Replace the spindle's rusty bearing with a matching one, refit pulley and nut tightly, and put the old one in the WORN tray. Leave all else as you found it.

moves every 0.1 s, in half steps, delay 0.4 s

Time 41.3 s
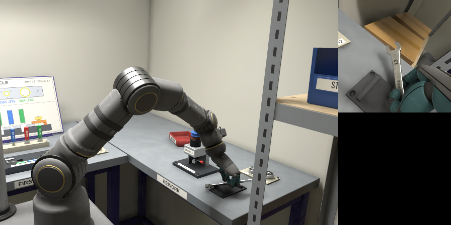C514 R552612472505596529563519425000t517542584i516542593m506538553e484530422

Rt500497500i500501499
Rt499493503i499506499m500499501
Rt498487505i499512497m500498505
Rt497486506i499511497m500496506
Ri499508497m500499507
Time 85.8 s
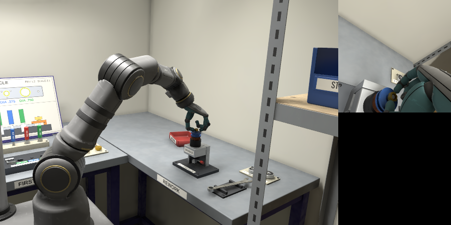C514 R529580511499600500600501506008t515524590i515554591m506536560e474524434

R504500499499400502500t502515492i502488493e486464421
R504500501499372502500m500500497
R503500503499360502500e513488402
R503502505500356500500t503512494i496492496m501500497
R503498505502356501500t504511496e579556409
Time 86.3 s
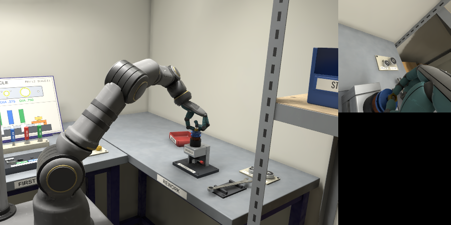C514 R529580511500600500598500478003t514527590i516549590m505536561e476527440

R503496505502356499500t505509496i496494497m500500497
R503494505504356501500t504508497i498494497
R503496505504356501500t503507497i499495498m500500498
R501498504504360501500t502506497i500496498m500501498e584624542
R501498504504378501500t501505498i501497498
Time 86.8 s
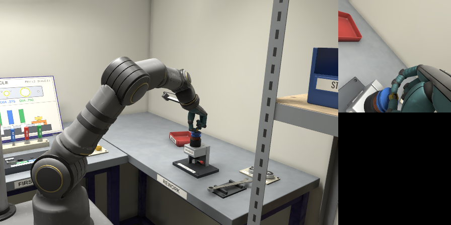C514 R529581511499600498573502569000t512529589i518548590m506536557e480526421

R499500504503406503500t500504499i500498499
R500500500501452502500t500501499i500499499m500499501
R501500498502498501500t499500500i499500500
R501500496500556500500t499499499i500501500
R502498494500600500500t499498500i500502500e468436426
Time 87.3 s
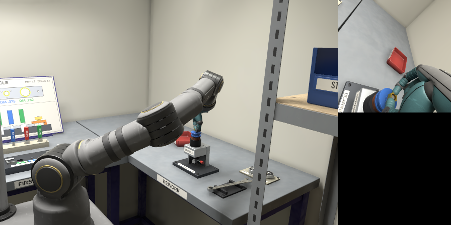C514 R529580512501600499481501598003t516528590i516549591m505537553e499550421

R502498494500628500500t500498500i500503500
R499500496502636501500t500497500i500503500
R497502497502640501500t500499500
R497504497502642501500t500499500e388390552
R499500498502642499500t499500500i499501500m500500504
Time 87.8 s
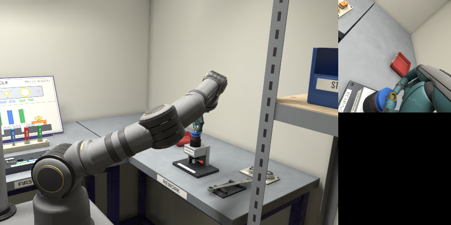C514 R529580512501600499488502599005t516526590i515550591m505536554e498548419

R501494498503642497500i499501500m500500505
R501492498503644497500i499502501m500500505e468492595
R501492498501640496500t499502500i500498501m500501505e501522596
R501496498501620498500t500505500i501496500e517538589
R500498500499592498500i501495500
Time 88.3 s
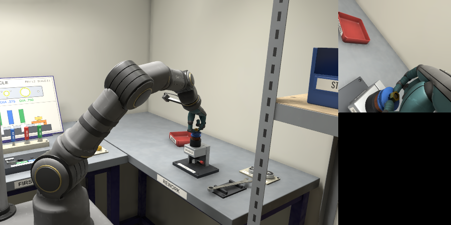C514 R528581511499600498578502563008t516524590i515553591m505536555e478525422

R500500500498546499500t500501499i500499499
R502502501498500499500t501506497i501495497m500500498
R504502499500444500500t501512494i502490494m500500497
R504500499499400502500t502515493i502488493e485464423
R504500499499372502500i502489494m500500497
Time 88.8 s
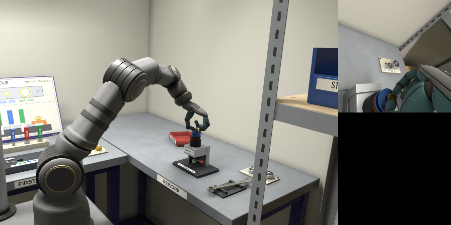C514 R528580511499600501597501475005t515526591i515551592m505537562e476528440

R504500501499360502500i501490495e510486403
R503502503500358500500t502512494m500500497
R503500505502356501500t501511495i499492496e577554408
R502496507504356499500t503509496i495494497m500500497
R502494507504356501500t504507498i496495498
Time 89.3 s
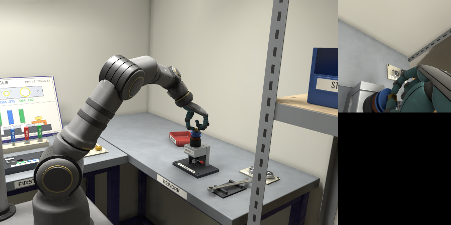C514 R529580511499600500600501504002t514527590i518548590m505537559e474524432

R503496503504356501500t504507497i500495498m500500498e606630494
R501498504504360501500t502506497i500496498m500501498
R499500504504378501500t501505498i500497498
R499500504504404501500t500504498i500498498
R498500501501440502500t499504499i500498499
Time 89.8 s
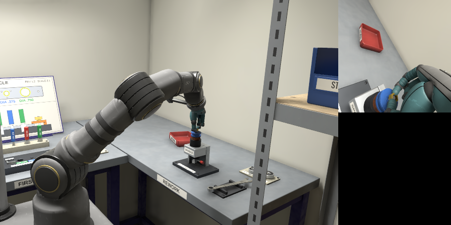C514 R529580511500600498539502592002t514528590i516548591m505537555e489535416

hold
Rt499505498i500497499
Ri501496498
Rt500507498i501495498
hold
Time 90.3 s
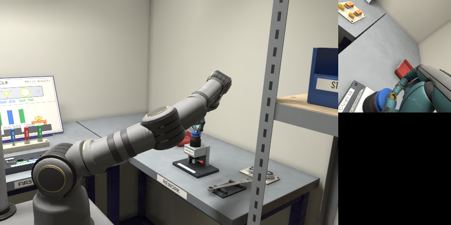C514 R529580512501600500461501592004t516527590i515549591m505538553e500553426

R502500501500506500500t500503499i500498499
R502500499500516500500t500500499i499500500
R503500497500546500500t500499500i500501500e495482453
R503498497501584498500t500498500i500502500
R502498494501618498500t500498500i500503500
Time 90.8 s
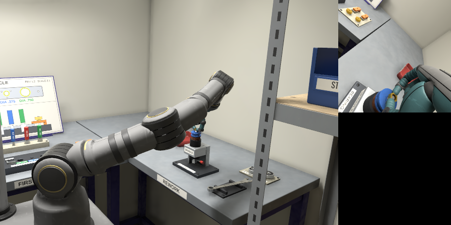C514 R528580512500600500457500590003t516527591i515549591m505538553e500553427

R499500496500634500500t500497500
R497502495502640501500i500502500e400378491
R499504498502640501500t500499500
R499502496502642501500i500502500m500499502
R499496498502642499500t499501500i499502500m500499505e414440587
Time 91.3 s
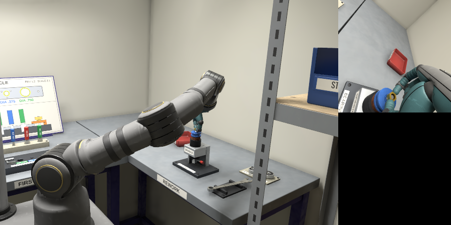C514 R529580512501600499497501600007t516525591i515551591m505538553e497546418

R501492498503644497500m500499506
R501492498501644496500t499500500m500500505
R500494500501630496500t500505500i501496501m500500505
R500498500499608498500t500505500
R500500500499570498500t500502500i501495500e519532556
